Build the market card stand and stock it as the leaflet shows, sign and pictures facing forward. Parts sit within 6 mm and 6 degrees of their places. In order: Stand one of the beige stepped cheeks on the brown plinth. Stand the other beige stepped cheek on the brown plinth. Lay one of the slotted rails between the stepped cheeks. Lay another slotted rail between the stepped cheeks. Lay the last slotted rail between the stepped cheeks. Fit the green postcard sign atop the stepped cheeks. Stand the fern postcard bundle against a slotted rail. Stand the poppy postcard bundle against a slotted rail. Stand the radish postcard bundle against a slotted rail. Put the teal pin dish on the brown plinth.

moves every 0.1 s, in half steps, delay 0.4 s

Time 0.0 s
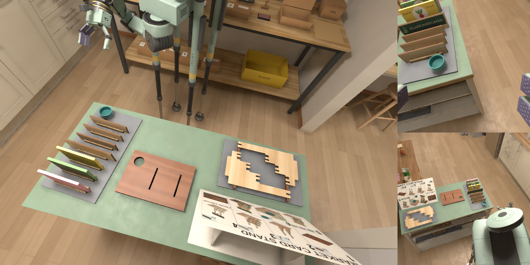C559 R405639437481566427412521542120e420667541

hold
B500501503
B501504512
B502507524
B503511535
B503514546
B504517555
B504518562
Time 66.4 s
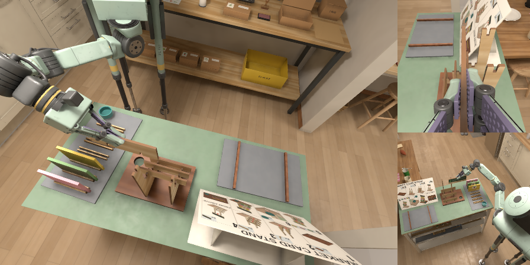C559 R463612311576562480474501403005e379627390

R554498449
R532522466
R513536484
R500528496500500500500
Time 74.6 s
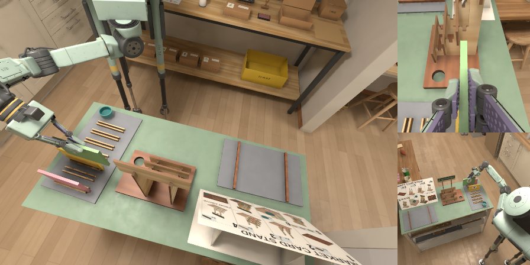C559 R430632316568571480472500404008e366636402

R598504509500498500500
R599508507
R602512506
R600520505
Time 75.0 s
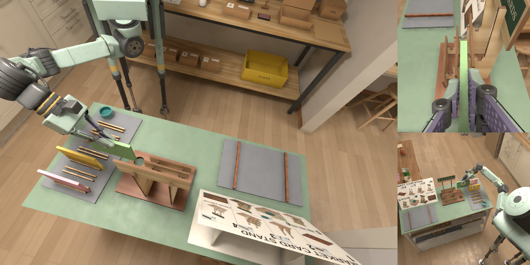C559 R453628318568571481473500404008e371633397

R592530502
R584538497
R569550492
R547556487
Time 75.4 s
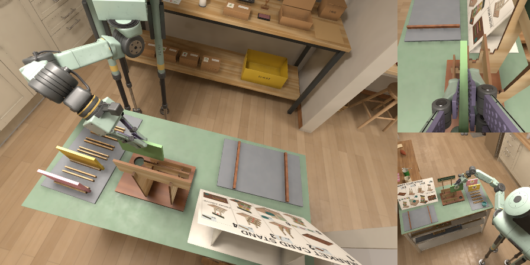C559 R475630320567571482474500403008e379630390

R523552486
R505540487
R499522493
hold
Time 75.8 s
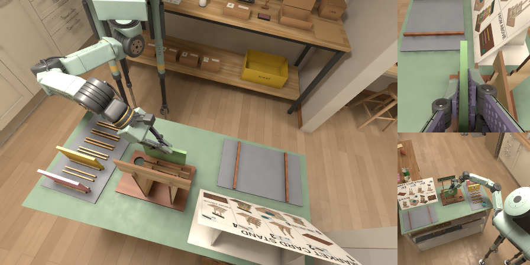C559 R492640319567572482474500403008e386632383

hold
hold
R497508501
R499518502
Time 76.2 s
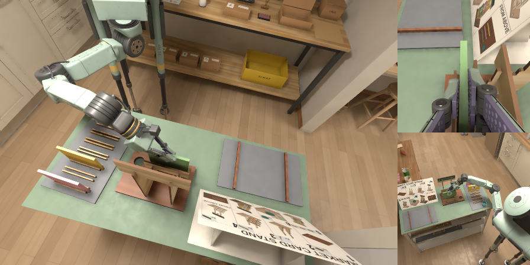C559 R494647317568571482474500403008e388636382

R500520500499500497500
R500520500
R498518499500500500500
R498518499
R500518500
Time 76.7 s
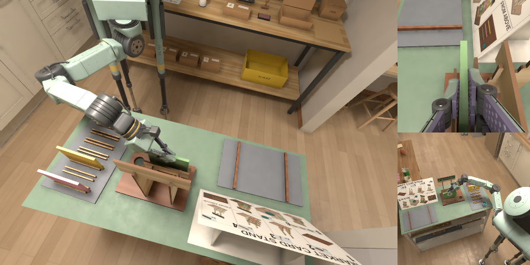C559 R494650317568571482474500403008e387637382

R500518500
R500514500
R500510500
hold
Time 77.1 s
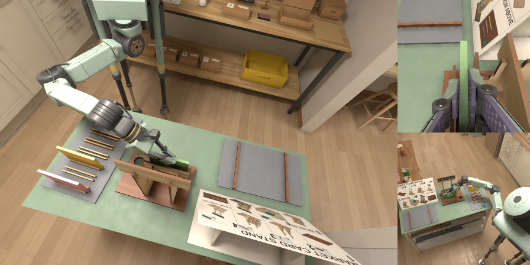C559 R494654317568571481474500404008e386640383

R500504500
hold
hold
R500504500500500500510
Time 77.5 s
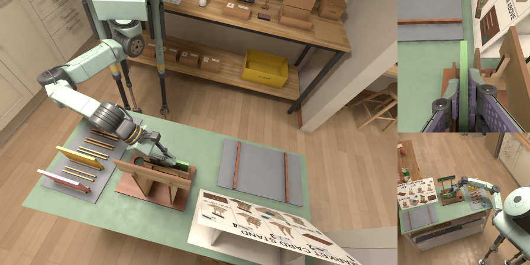C559 R494657317568571481474500403008e386642383

hold
hold
hold
R496488500
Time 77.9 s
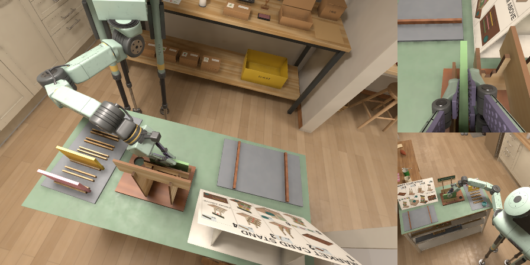C559 R494657317568571481474500403008e386642383

R488472503
R474456504
R461446505
R440450503
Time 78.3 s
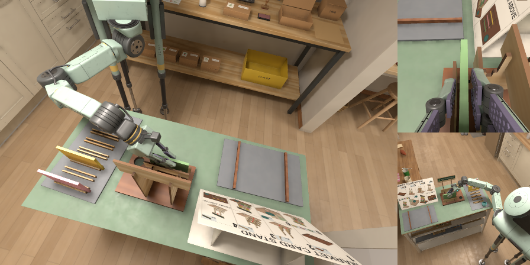C559 R494657317568571481474500403018e386642383

R419462501502500501500
R406478497
R398492494501500503500
R397500491501500503511
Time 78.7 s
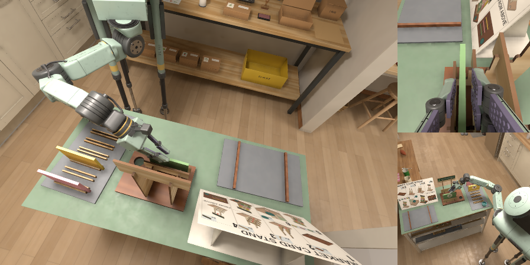C559 R487647318568571481474500403019e384638385

R400506490501500503500
R401510488
R400512484501502503500
R400512479
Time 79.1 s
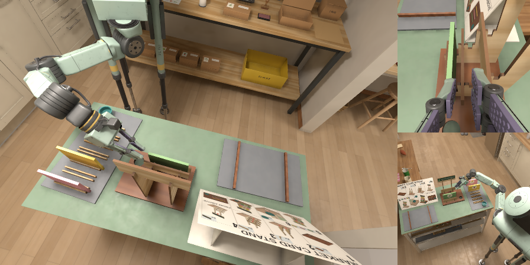C559 R466643317567571481473500404019e375638392

R404514476501502503500
R406516471500502504500
R406518466500502504500
R406518465502502505500
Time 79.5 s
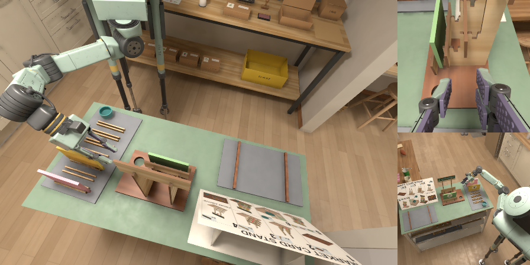C559 R443645314566572481473500404030e369641398

R413518465
R421518466500502504500
R436518473
R458514482
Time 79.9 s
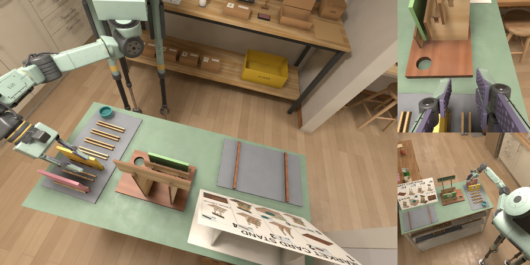C559 R422648308565574481472500404030e367641400

R482508492
hold
hold
hold
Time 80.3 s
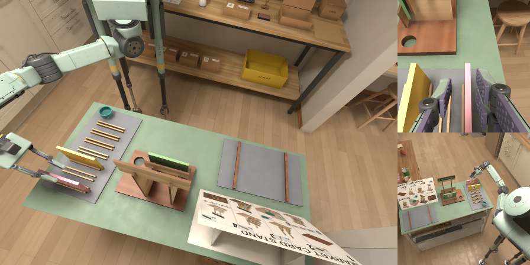C559 R406652301563575481471500404030e369639398

hold
R500518500
R501536498
R501542498
R500538500
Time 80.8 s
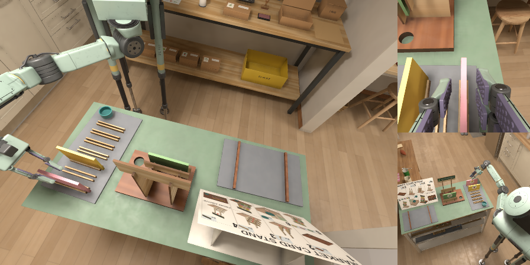C559 R405653301563575481471500404030e370639397

R499530502
R500522500
R500512500
hold
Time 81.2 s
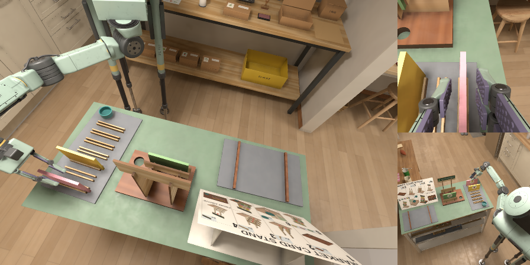C559 R405659301563575481471500404030e369642398

hold
R500500500502500501477
hold
hold
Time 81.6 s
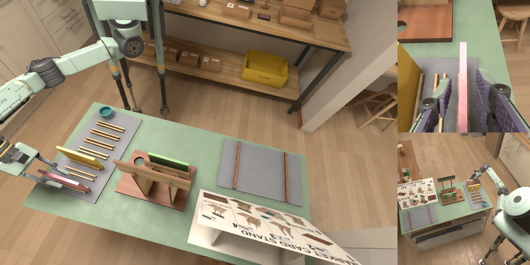C559 R405664301563575481471500404030e368645399

hold
hold
hold
R500496500
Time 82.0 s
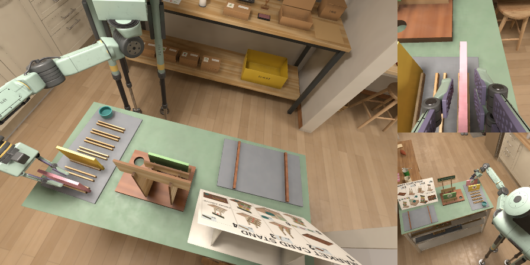C559 R405664301563576481471501404022e369645398

R500478500500500500497
R504456502498500499497
R514438508497500501497
R528428516
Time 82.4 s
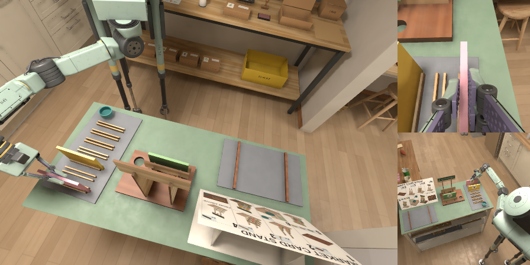C559 R405664301563576481471501404009e369645398

R546428526
R557432535503498499500
R566436539
R570440540500498500500
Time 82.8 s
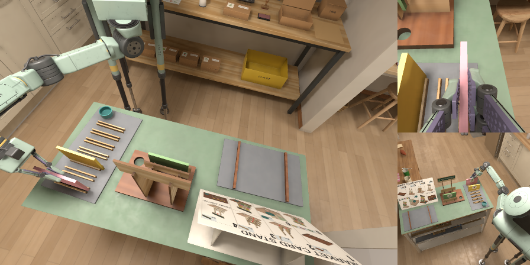C559 R406655301563575480471500404008e369641398

R574444540
R578450535
R585454530501498498500
R588462524
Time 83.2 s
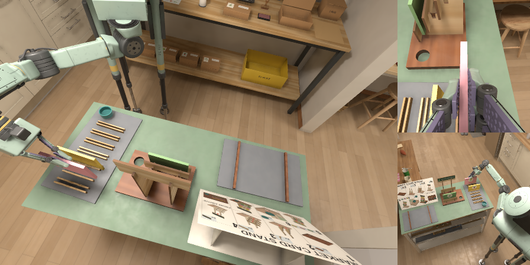C559 R418640308563576481471500404008e368634400

R593468516
R595476506500498500500
R599482497
R602490491
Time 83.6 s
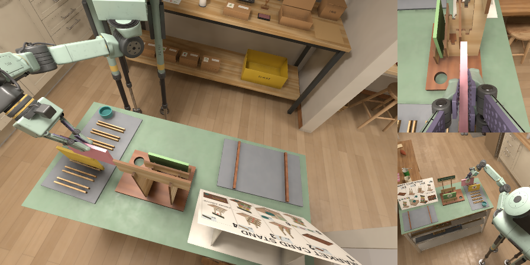C559 R436629316562576482472500404008e369629399

R600496484
R598502479499498497500
R595510475
R587520474
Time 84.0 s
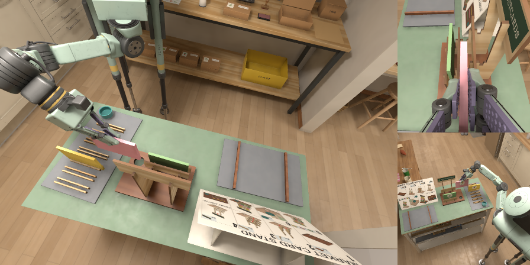C559 R457623318563576483473500404008e377624393

R572530474
R555540473
R529544478
R509538484
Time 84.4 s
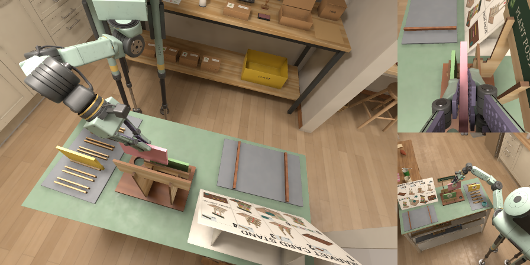C559 R479624313563576484474500403008e389621384

R499522491
R499506497
hold
hold
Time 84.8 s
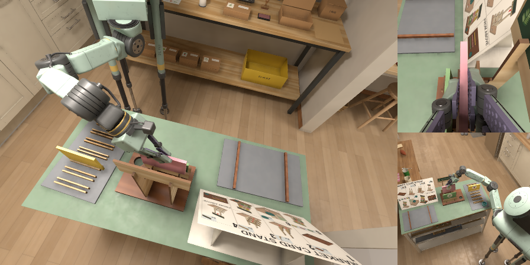C559 R492632308563576483474500403008e397623379

R498508499
R498516499
R500520500
R500520500
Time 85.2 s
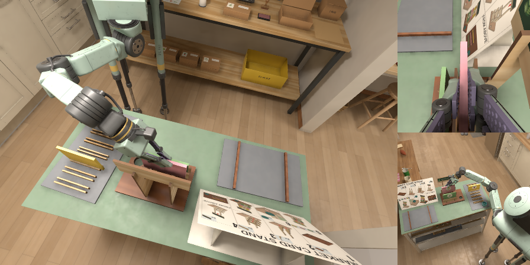C559 R492635307564575483474500403008e397625379

R500520500
R500518500
R500518500
R500518500
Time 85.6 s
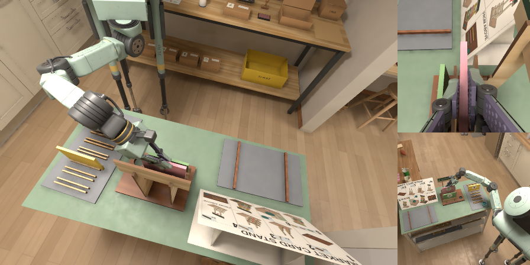C559 R492638307564575483474500403008e396627379

R500514500
R500510500
hold
hold
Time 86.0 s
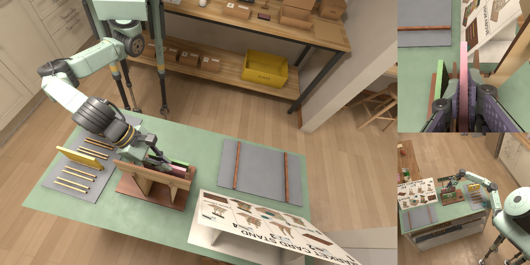C559 R492642307563575483474500403008e395629379

hold
R500502500500500500510
hold
hold
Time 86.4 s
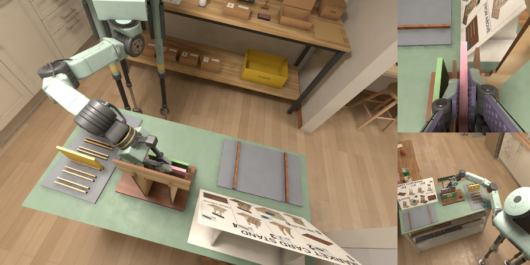C559 R492644307564575483474500403008e395630379

hold
R497496501
R490482502
R483464504
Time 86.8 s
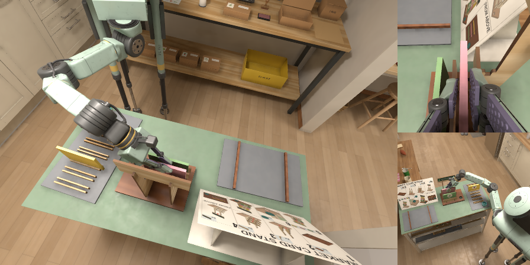C559 R492644307563575483474500403018e395630379

R464454509
R443456511500500496500
R422470515497500492500
R408484517498500490511
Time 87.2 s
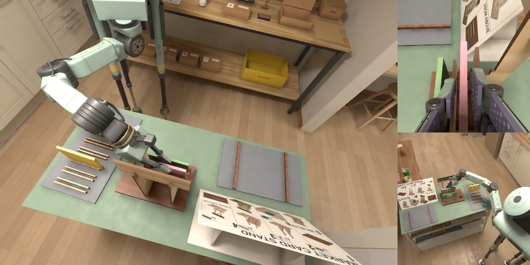C559 R490642307563575483474500403019e394630379

R402494517498500488500
R402502517498500488500
R402510515497500488500
R400512516497500488500
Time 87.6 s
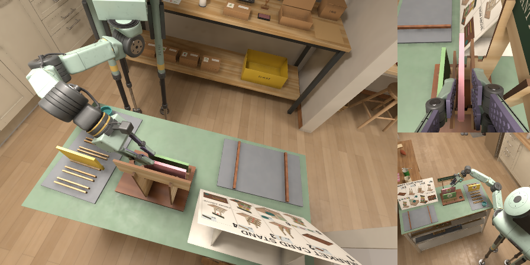C559 R476634310566573481474499404019e387628384

R399516518498500488500
R402518517498500488500
R404520516497500488500
R400522516497500488500
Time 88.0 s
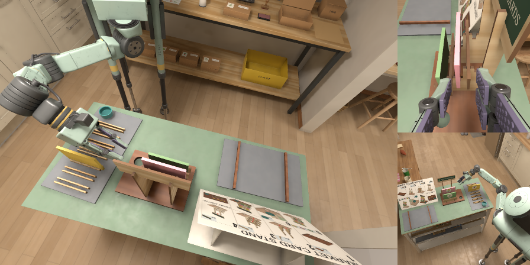C559 R454634314573565479473499404030e373637394

R402524517498500488500
R402526517498500488500
R405526518497500488500
R407528519497500488500
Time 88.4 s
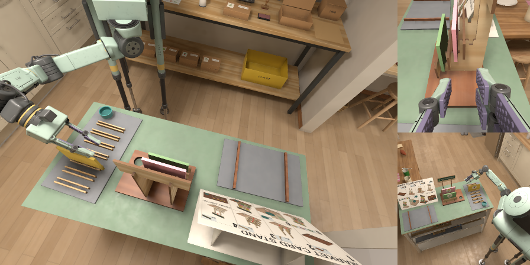C559 R432638318578558477473499404030e363648405

R407534519497502488500
R406538521497502488500
R412546523497500486500
R422552525497500486500
